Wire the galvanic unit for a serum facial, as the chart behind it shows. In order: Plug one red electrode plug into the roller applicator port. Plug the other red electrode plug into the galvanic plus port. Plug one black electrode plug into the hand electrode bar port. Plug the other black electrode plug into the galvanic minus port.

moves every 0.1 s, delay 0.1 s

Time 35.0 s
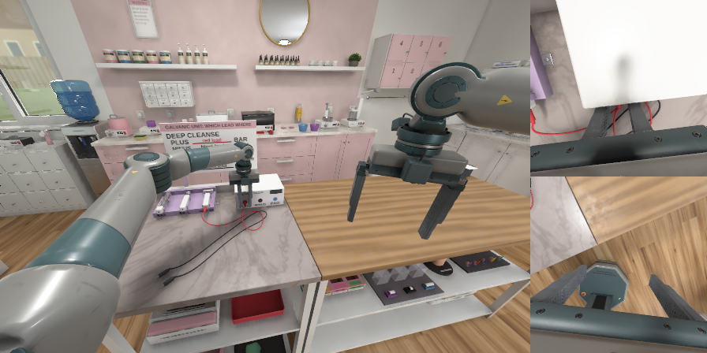C528 R568570324500600500593500463128e634517272 L479628421500600500598501518032e423553357

L500488496
L501478492500498500500
L502469479500488500500e489481495
L502465466500478500500
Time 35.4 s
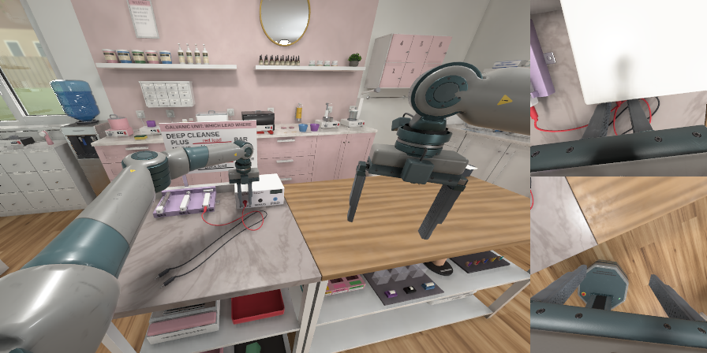C528 R568570324500600500593500463128e634517272 L479625420500600500598500518032e422552357

L494472456500469500500
L483483452500465499500
L472494451500462499500
L465500451499461499500
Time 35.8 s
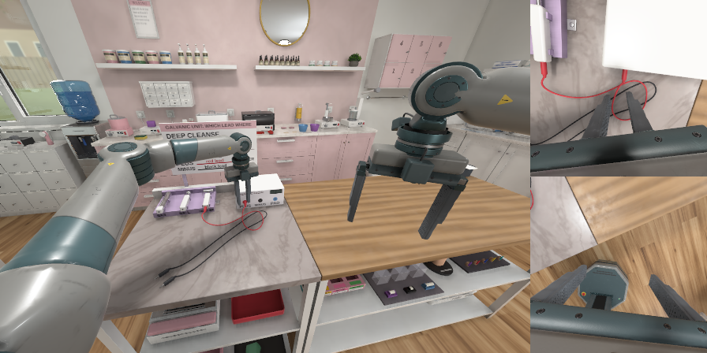C528 R568570324500600500593500463128e634517272 L478616408500600501588500547032e412545353

L461503452499461499500
L460504452498461499500e451502473
L459504452498462500500
L459504451498462500500
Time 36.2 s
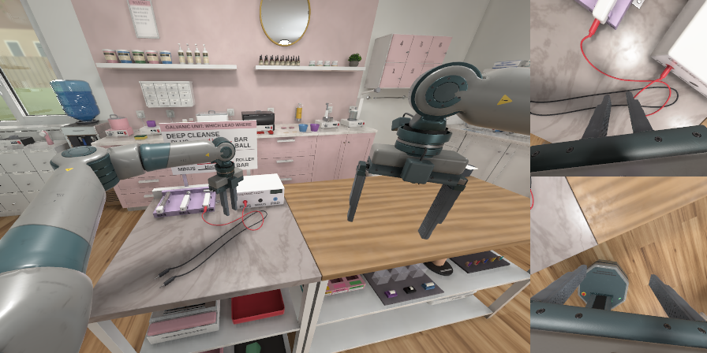C528 R568570324500600500593500463128e634517272 L465617392501600501558499581032e394546345

L460504451499461500500
L459505452499461500500
L460505452499461500500
L460505452499461500500
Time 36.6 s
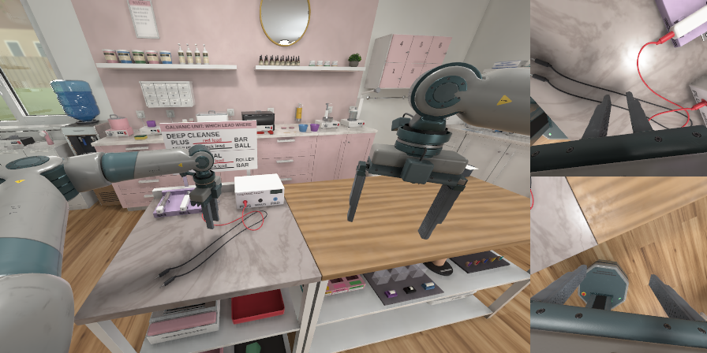C528 R568570324500600500593500463128e634517273 L452618376501600501516499599032e377548333

L460504452499462500500
L460504452499462500500
L460504452499462500500
L461504453499462500500
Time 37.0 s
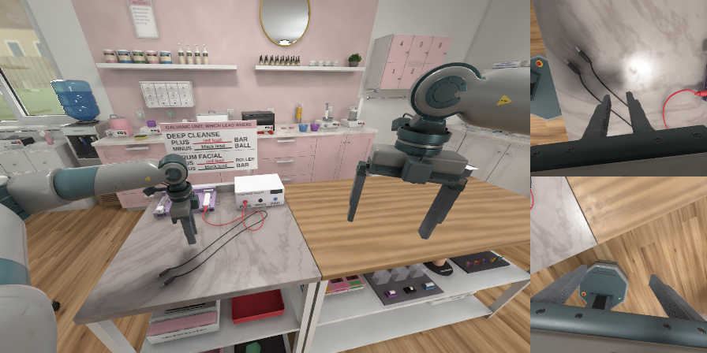C528 R568570324500600500593500463128e634517273 L438620361501600501471499596032e363553318

L465503458499467500500
L471503465499472500500
L480502475499480500500
L487501483499487501500
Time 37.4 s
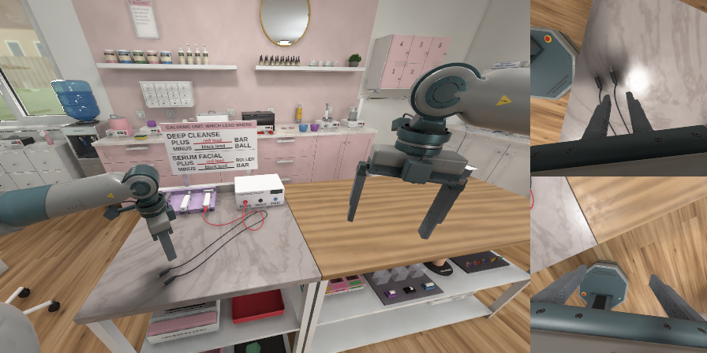C528 R568570324500600500593500463128e635517273 L425622346501600501435500576032e352559302

L493500491499493501500
L497499495
L499499498500499500500
hold
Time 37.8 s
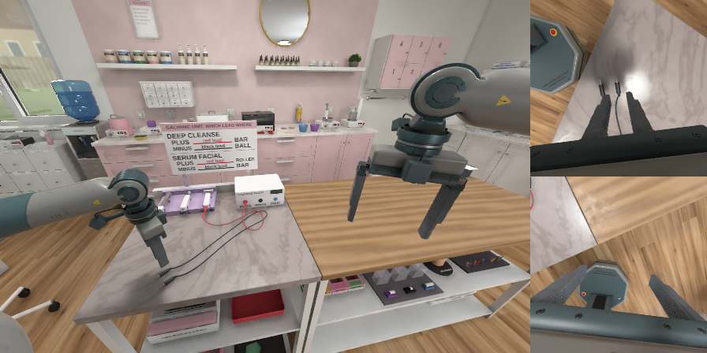C528 R568570324500600500593500463128e634517273 L422622342501600500427500568032e350560297

hold
hold
L500507497500500500497
L499517496500500501496
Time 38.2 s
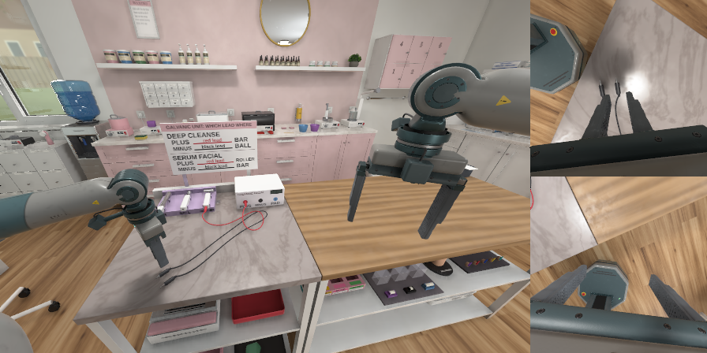C528 R568570324500600500593500463128e634517273 L422622342501600500426500568032e350560296

L498526496500500501497
L499529497
L499525497500500500500
L500520498
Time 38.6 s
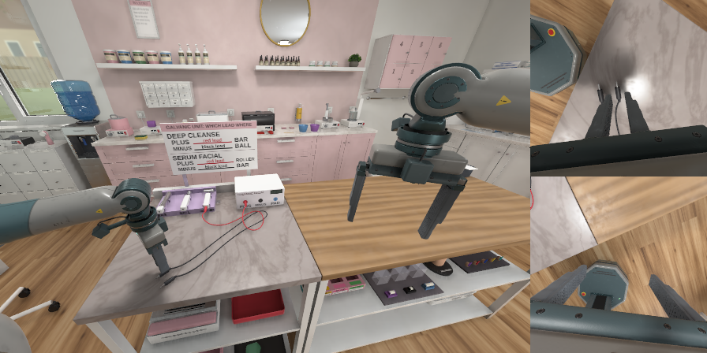C528 R568570324500600500593500463128e634517273 L421630342500600500426500568026e350561296

L500513499
L501508499
hold
L500501499
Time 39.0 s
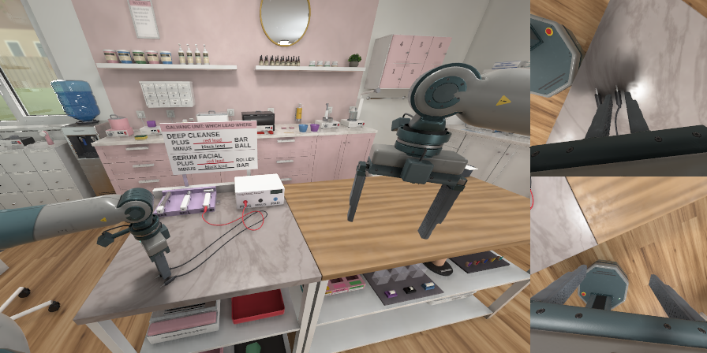C528 R568570324500600500593500463128e634517273 L421636341500600500427500568026e350561296

hold
L500499499500500500497
L501499499500500500496
hold
